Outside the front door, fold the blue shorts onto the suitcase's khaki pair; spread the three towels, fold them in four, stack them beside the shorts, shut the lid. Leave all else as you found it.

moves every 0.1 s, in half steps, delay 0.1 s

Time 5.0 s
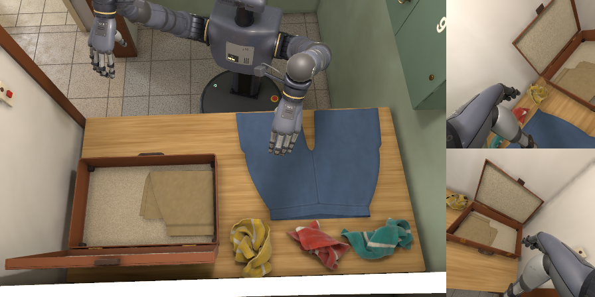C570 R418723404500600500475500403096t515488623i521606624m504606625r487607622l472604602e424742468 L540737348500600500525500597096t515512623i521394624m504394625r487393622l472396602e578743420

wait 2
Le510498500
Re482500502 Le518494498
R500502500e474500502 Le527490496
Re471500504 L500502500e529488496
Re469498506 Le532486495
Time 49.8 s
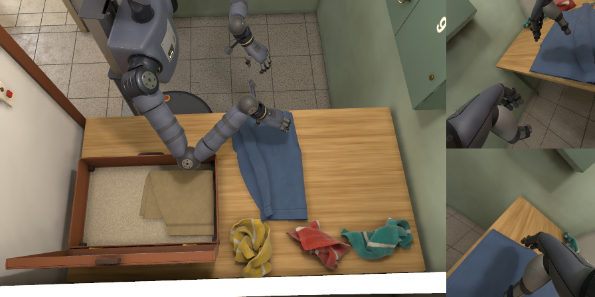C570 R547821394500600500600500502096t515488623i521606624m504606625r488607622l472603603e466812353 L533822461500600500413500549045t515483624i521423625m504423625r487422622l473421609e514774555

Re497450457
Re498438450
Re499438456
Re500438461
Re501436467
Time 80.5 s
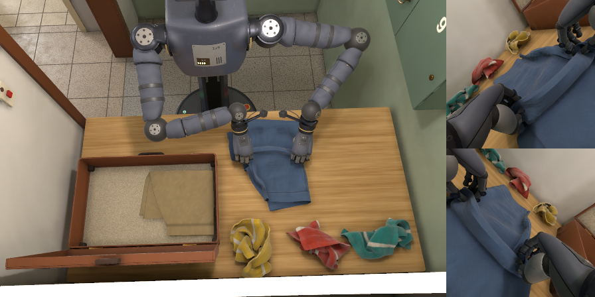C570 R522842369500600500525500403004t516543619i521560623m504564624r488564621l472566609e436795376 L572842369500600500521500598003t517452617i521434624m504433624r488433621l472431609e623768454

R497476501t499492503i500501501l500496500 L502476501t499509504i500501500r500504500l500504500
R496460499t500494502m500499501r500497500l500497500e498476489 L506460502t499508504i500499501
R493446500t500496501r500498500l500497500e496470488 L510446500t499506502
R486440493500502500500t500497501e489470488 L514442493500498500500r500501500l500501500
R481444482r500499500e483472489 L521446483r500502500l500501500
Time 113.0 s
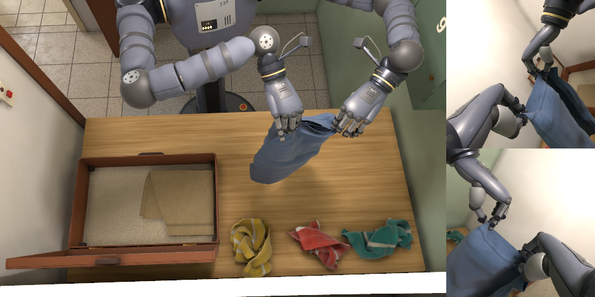C570 R544703339512595472538469413000t517541623i522555627m503551627r487547622l472587610e452679352 L574703338474593473564538567000t514465622i522453625m505458623r488454622l472451609e622698435

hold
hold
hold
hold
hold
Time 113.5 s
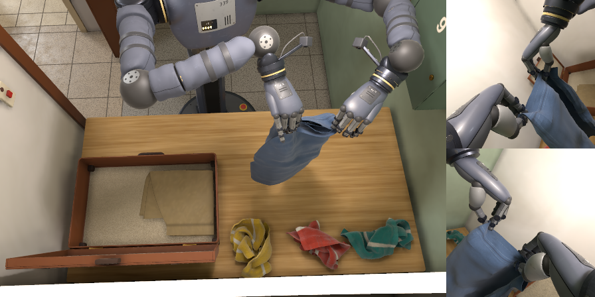C570 R544703339512595472538469413000t517541623i522555627m503551627r487547622l472587610e452679352 L574703338474593473564538567000t514465622i522453625m505458623r488454622l472451609e622698435

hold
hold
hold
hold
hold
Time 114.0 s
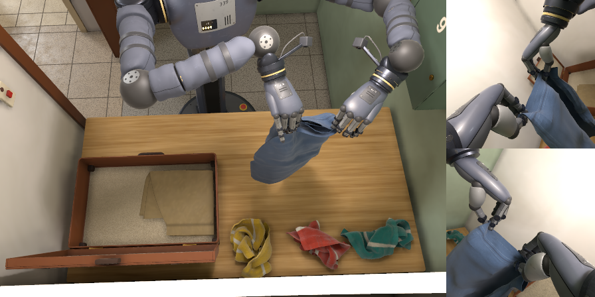C570 R544703339512595472538469413000t517541623i522555627m503551627r487547622l472587610e452679352 L574703338474593473564538567000t514465622i522453625m505458623r488454622l472451609e622698435

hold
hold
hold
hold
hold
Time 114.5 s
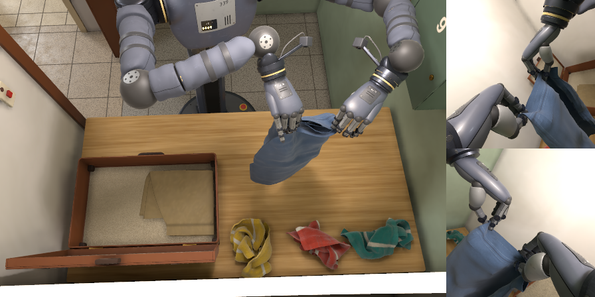C570 R544703339512595472538469413000t517541623i522555627m503551627r487547622l472587610e452679352 L574703338474593473564538567000t514465622i522453625m505458623r488454622l472451609e622698435

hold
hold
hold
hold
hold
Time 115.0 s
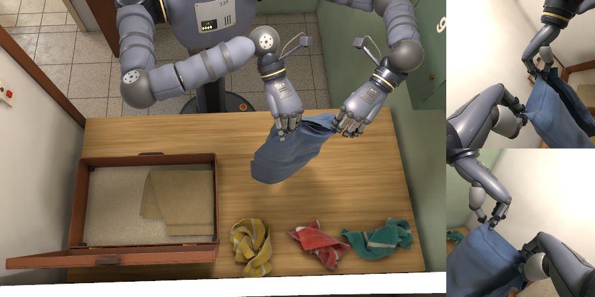C570 R544703339512595472538469413000t517541623i522555627m503551627r487547622l472587610e452679352 L574703338474593473564538567000t514465622i522453625m505458623r488454622l472451609e622698435

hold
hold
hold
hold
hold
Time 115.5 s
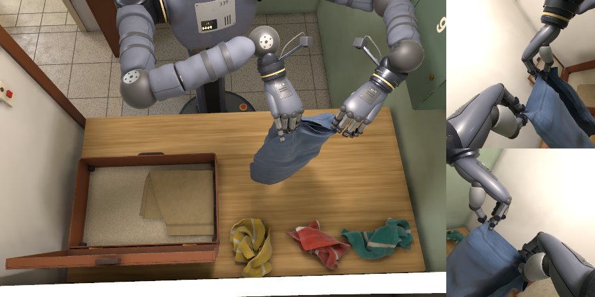C570 R544703339512595472538469413000t517541623i522555627m503551627r487547622l472587610e452679352 L574703338474593473564538567000t514465622i522453625m505458623r488454622l472451609e622698435

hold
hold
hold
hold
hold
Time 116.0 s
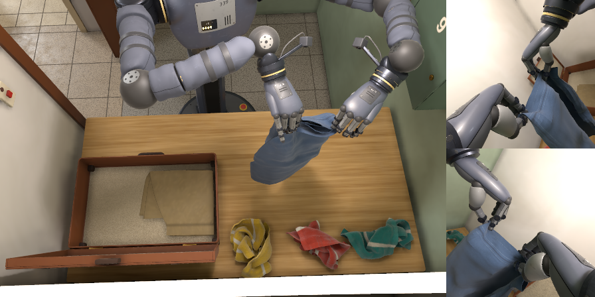C570 R544703339512595472538469413000t517541623i522555627m503551627r487547622l472587610e452679352 L574703338474593473564538567000t514465622i522453625m505458623r488454622l472451609e622698435

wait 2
R497494501500496500500 L497498501501498498500
R496490499500490500500
R492484497500486500500 L493496500500496500500
R491480496498482499500 L491494499
R492478494498478499500 L492492497498496499500
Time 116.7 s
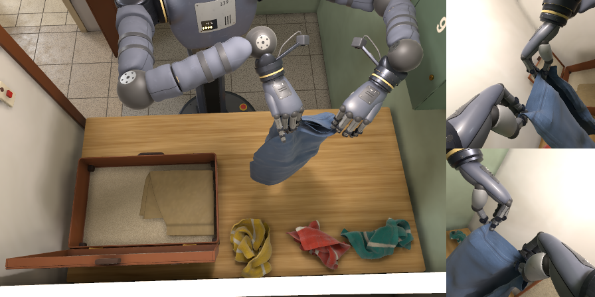C570 R544702338514595473543469415000t517541623i522555627m503551627r487547622l472587610e449679351 L573703338474593473563537568000t514465622i522453625m505458623r488454622l472451609e622698435

R492480494500478500500 L494492498500494500500
R492480494500478500500 L494494498500494500500
R492480494501478498500 L494496498500494500500
R492480494501480498500 L493496500
R490480493500480500500 L494496498501496498500
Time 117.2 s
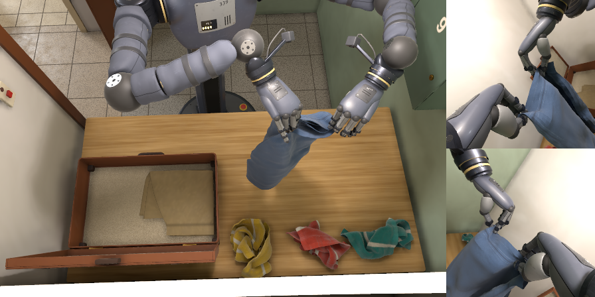C570 R542697337519595475560469426000t517542623i522556627m503551627r487547622l472587610e442680350 L571701337476593471560538571000t514465622i522453625m505458623r488454622l472451609e622697435

R491482496500482500500 L496496499501496498500
R492484497501488498500 L497498501
R496488499501494498500 L500500500498498499500
hold
R499496502
